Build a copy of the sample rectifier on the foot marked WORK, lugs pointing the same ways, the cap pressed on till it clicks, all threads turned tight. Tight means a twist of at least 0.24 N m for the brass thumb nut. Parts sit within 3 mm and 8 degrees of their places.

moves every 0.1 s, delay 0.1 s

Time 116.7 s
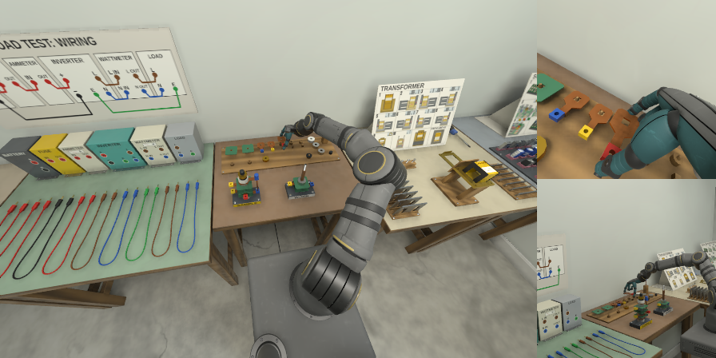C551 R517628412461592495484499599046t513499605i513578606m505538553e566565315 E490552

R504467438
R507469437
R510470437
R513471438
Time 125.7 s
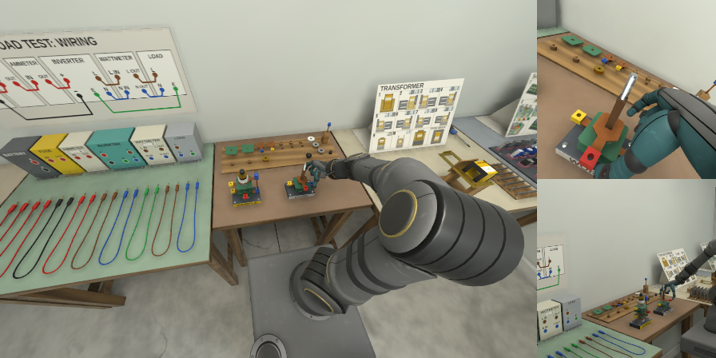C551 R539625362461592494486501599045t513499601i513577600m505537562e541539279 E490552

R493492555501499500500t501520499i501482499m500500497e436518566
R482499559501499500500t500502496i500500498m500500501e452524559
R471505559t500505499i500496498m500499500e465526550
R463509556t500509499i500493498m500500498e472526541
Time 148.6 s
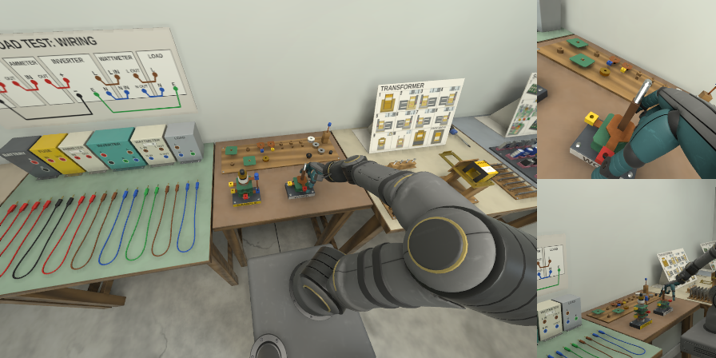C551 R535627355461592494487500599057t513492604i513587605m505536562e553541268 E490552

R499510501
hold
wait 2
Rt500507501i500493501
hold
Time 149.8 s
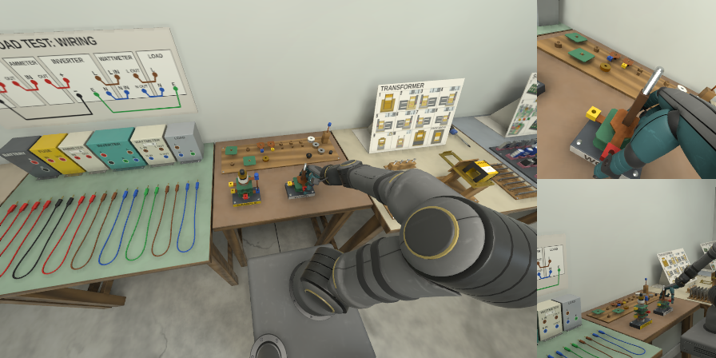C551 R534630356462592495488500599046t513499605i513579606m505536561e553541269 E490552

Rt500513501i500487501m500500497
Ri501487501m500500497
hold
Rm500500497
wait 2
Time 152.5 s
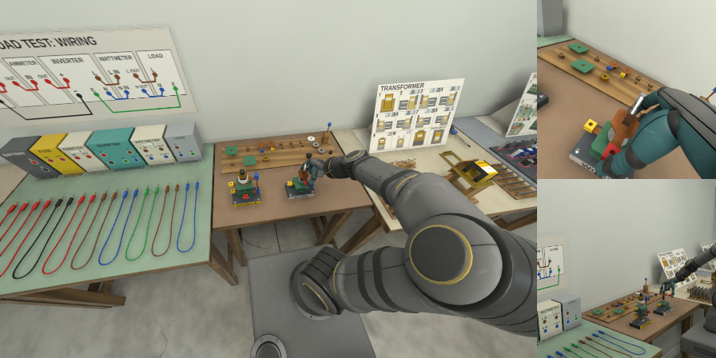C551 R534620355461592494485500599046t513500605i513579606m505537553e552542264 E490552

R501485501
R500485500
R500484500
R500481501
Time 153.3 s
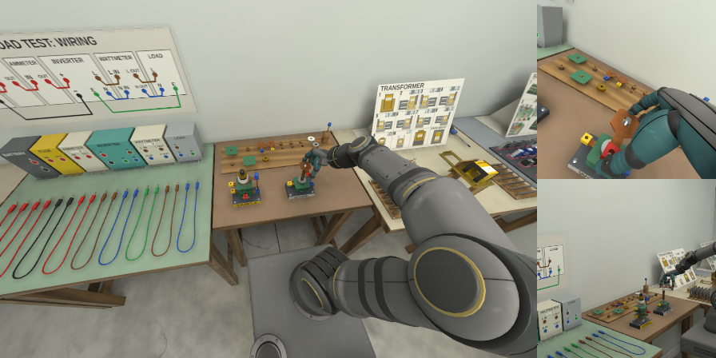C551 R534607356461592494485500599046t514499605i512578606m505537553e551542259 E490552

R481486547
R478501560t499513501
R479512565
R481519565
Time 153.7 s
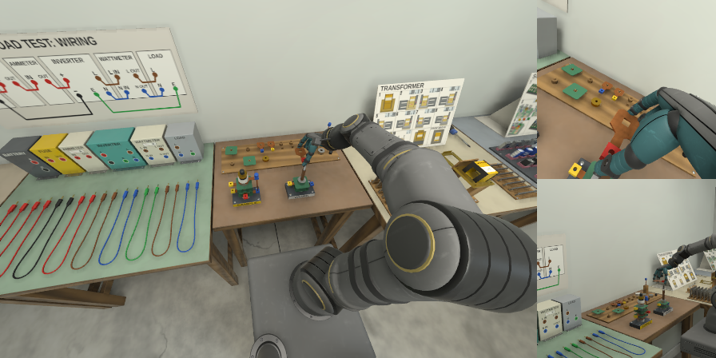C551 R528603371461592493485501599046t514499605i512578606m505537553e540539277 E490552

R484524565
R486528564
R488532563501500500500
R490535562
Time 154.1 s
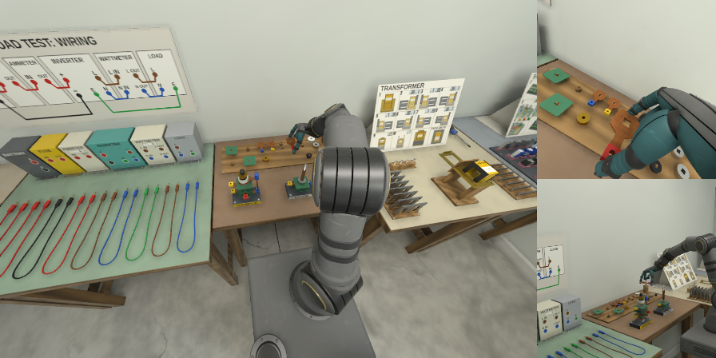C551 R523610391462592493485501599046t513499605i512578606m505537553e525546300 E490552

R491538560
R493541558
R495543555
R497542548
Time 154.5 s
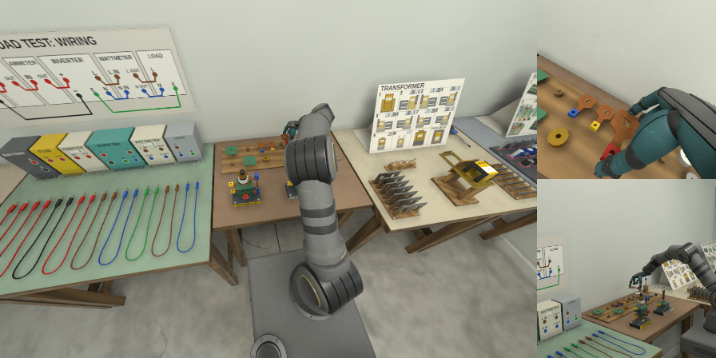C551 R519623411462592493484501599046t513499605i512578606m505537553e522561319 E490552

R498540540
R500535528
R500529518
R501519509
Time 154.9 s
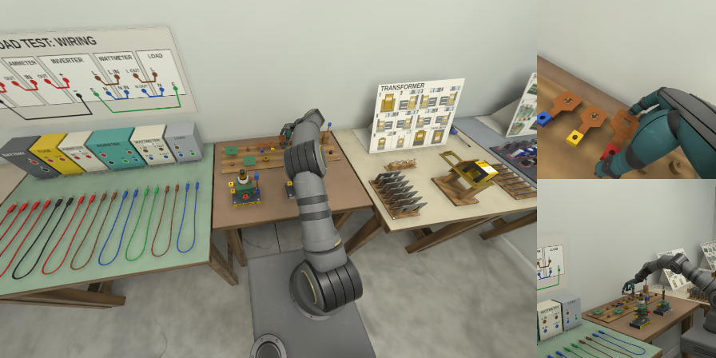C551 R518636423462592493484501599046t513499605i512578606m505537553e524573328 E490552

hold
hold
hold
hold
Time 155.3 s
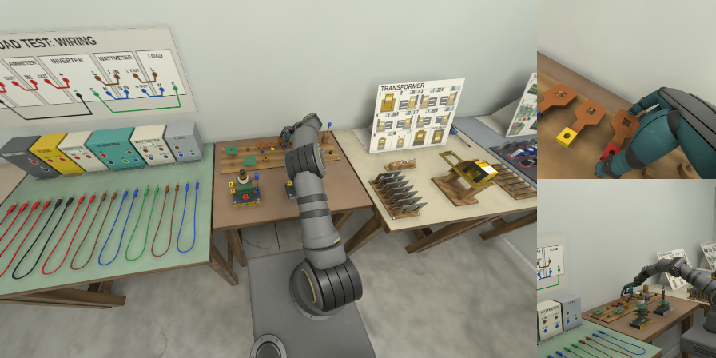C551 R518639425462592494485500599046t513499605i512578606m505537553e524575329 E490552

hold
hold
R501499500
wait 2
R501503500
R500508500
R500511500e497506503
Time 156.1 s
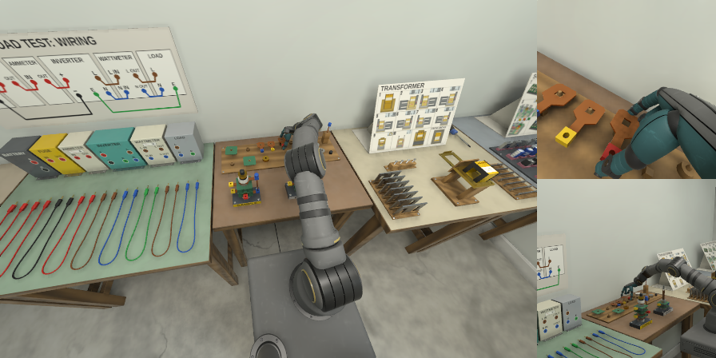C551 R518640425462592494485500599046t513499605i512578606m505537553e524575330 E490552

R500512500
hold
R501505499
hold
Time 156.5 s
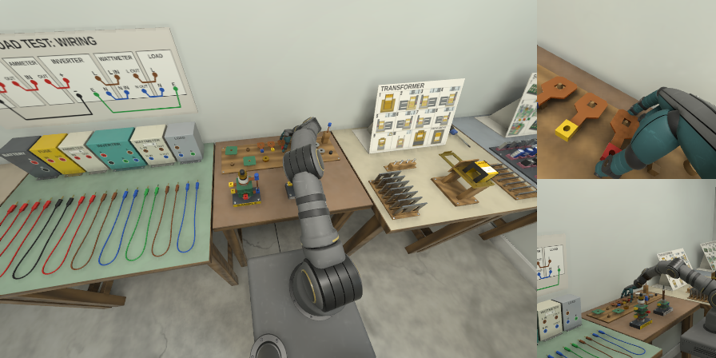C551 R518643425462592494485500599046t513499605i512578606m505537553e524577330 E490552

R500500500
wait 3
Rt500507501i501494501
Rt500501500i500499500
Rt500499500i500501500
Rt500498500i499501500
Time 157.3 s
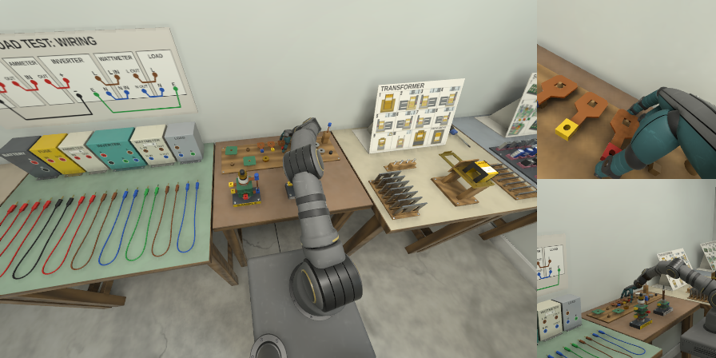C551 R518644425462592494485500599048t513498605i513580606m505537553e523577330 E490552

Rt500498500i500502500
Rt500498500i500502500
Rt500497500i500503500
hold
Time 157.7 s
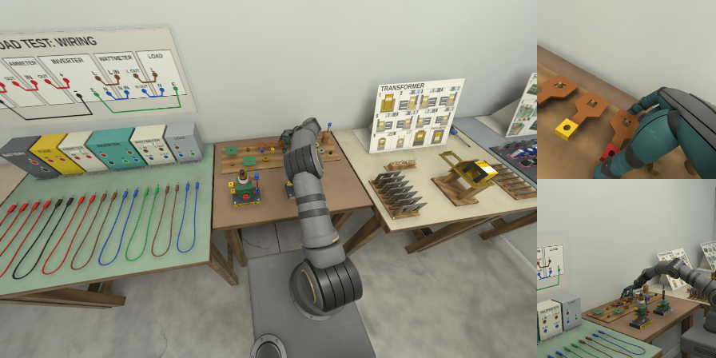C551 R518644425462592494485500599054t513494605i512584605m505537553e523577330 E490552

Ri500502500m500499503
Rt500499500i500502500m500500505
Rt500498500m500500506
Ri500502500m500500505
Rm500500505
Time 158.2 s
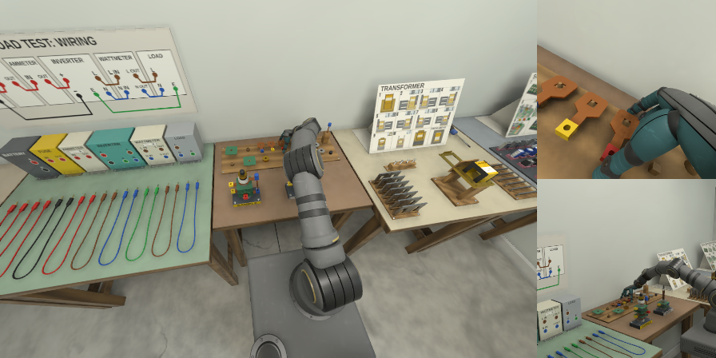C551 R518644425462592494485500599056t513493604i512585605m505537558e523577330 E490552

hold
R501494500
R501484500m500500501
R500475500
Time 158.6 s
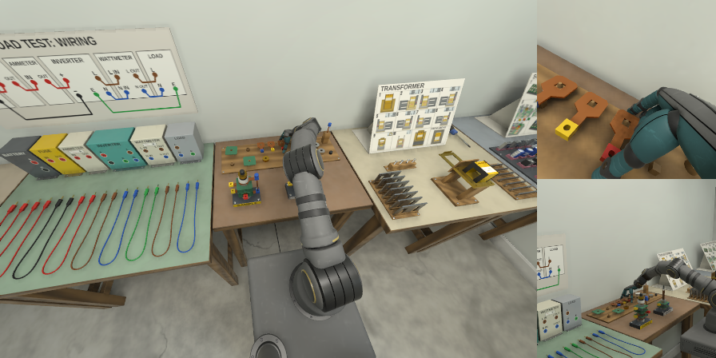C551 R518643425462592494485500599056t513492604i512585605m505537562e524577330 E490552

R500471499
R500476500
R501485500
hold
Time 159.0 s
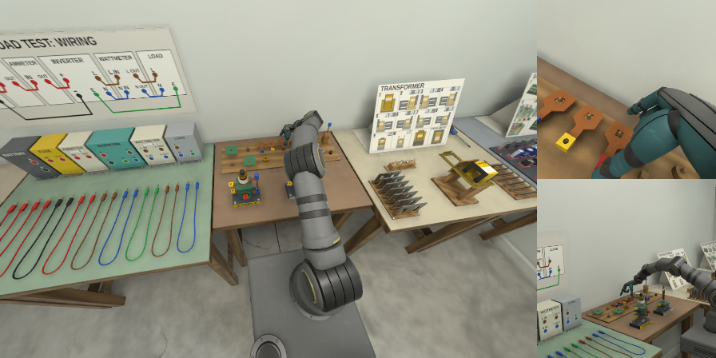C551 R518635425462592494485500599056t513492604i512585605m505537562e524574329 E490552

hold
R500499500
hold
R501499498t500505500i500498500
R505498487t500510500i500493500
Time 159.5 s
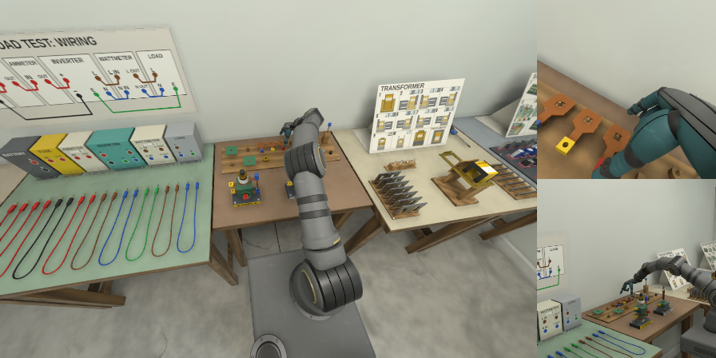C551 R518634425462592494485500599055t513493604i512584605m505537562e524573328 E490552

R511496473t500513500i500490500
R517493456t500512500
R522490443t500507500i500492499e499457465
R524489436500499500500t500506500i500497499
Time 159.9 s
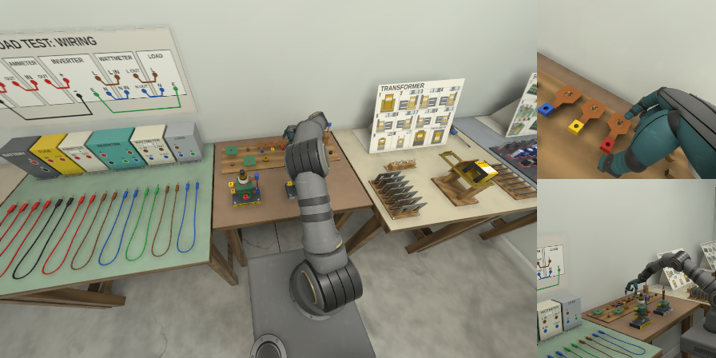C551 R523632413462592495485500599036t513506604i512573605m505537562e523563321 E490552

R526489433t500505500i500496500
R527489432499499500500t500501500
R528489432t500505500i501493500m500500499
R528488432t500500501i500499500m500500501
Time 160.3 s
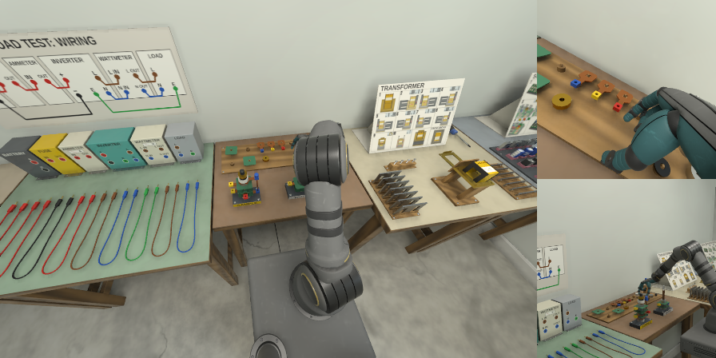C551 R531628392462592495485499599030t513510604i513569605m505537562e527549306 E490552

R526488432t500505500i500496500m500500499
R520489432t499500500i500501500m500500501
R512491434499499500500t500500499
R502493444t500499500
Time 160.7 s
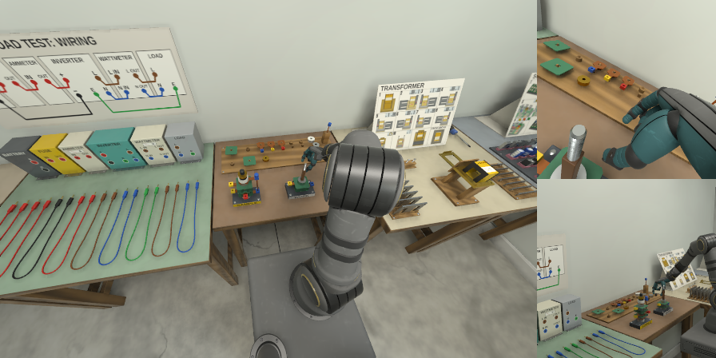C551 R539624369462592495484499599027t512512604i513567605m505537562e536541287 E490552

R495495456
R494497474
hold
R499499497
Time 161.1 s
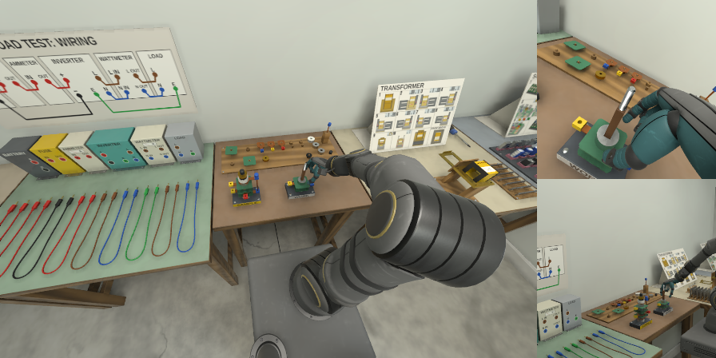C551 R537623358462592494484500599027t513512605i513567605m505537563e543539272 E490552

hold
hold
hold
R495506504
R491512507
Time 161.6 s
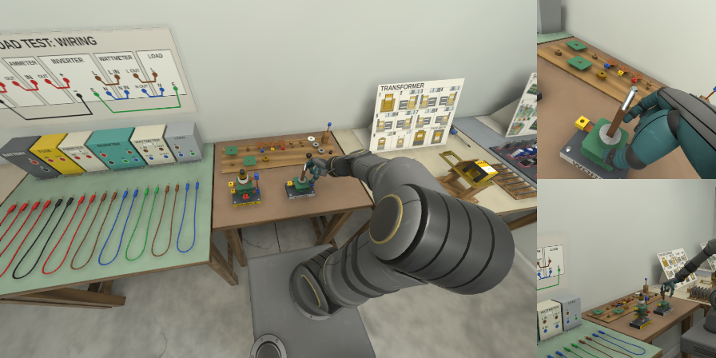C551 R537623358462592494484500599027t513512605i513567605m505537563e543539272 E490552

R491520508
R494522506
R498517503
R500510501
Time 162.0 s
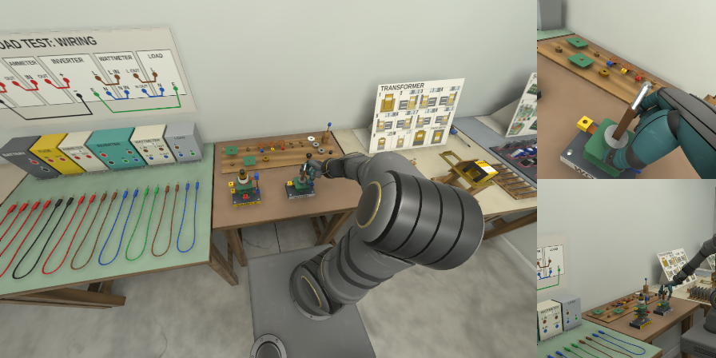C551 R534629360462592493483500599027t513512605i513567605m505537563e539539279 E490552

hold
hold
hold
hold
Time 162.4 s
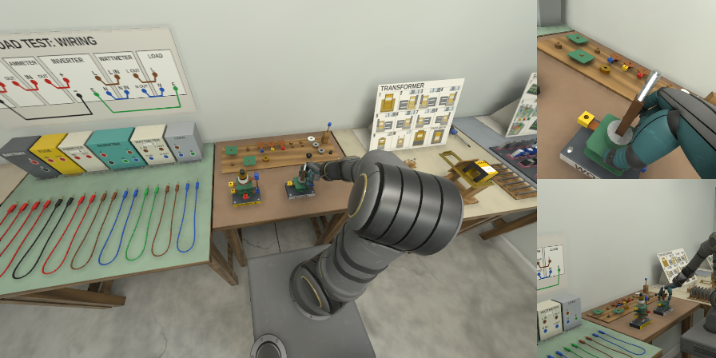C551 R534631360462592494484500599027t513512605i513567605m505537563e539539280 E490552

hold
R500500501
R499500501
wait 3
Rt500503500i500497500
Rt500509500i500492500
Rt500512500i500488500
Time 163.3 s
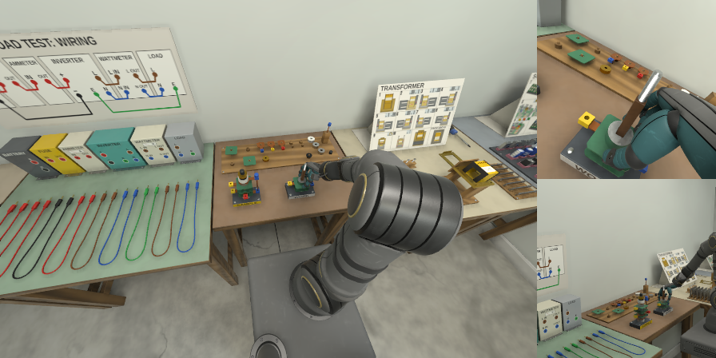C551 R534631360462592494484500599026t513513605i513566605m505537563e539539280 E490552

Rt500502500i500498500
Rt501506499i501494499m500500498
Rt501509498i501491498m500500497
Rt501511498i501490498
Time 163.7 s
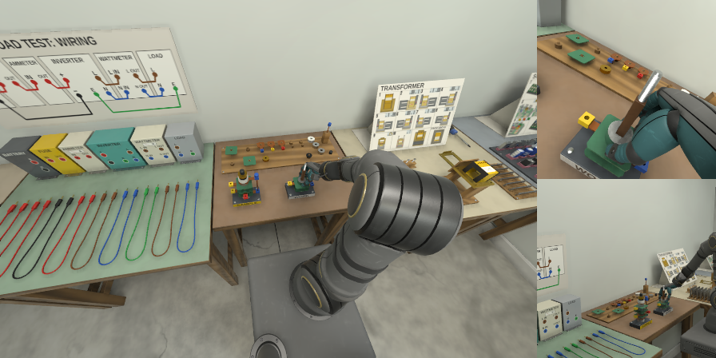C551 R534631360462592494484500599016t513519605i513560605m505537562e539539280 E490552

Rt501511498i501489498m500500497
Rm500500497
hold
Rt501511497m500500497
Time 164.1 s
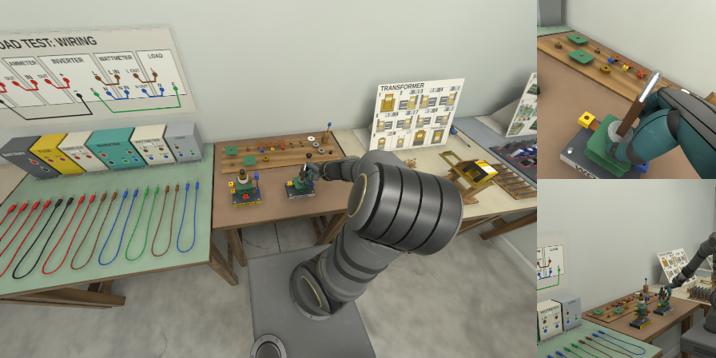C551 R534631360462592494484500599015t513520605i513559605m505537558e539539280 E490552

hold
hold
Rm500500498
hold
R500498501
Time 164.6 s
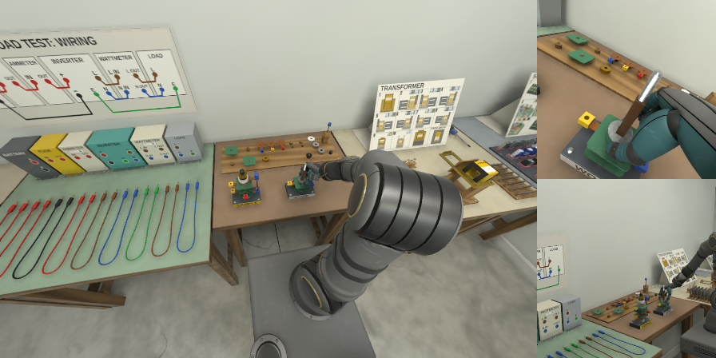C551 R534631360462592494484500599015t513520604i513559605m505537555e539539280 E490552

R500497501i501489497m500501498
hold
hold
hold
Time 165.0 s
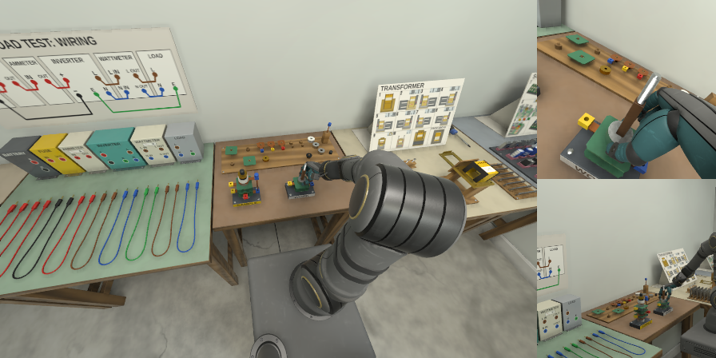C551 R534630360462592494484500599015t513520604i513558605m505538553e539539280 E490552

hold
R501494500
R501489500500501500500
R500484500
R500483500
